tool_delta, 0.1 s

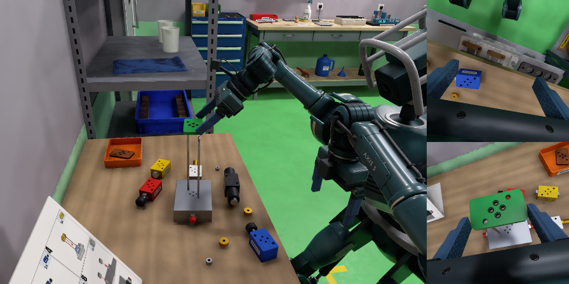R -21 361 775, -70 71 -3, -4 0 100, 83. L 284 459 574, 0 100 0, 30 0 -95, 110. Base. Camera 646, 2 48 88, 100 -3 0

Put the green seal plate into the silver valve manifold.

R492500507501500501490 L500500500 B500500500
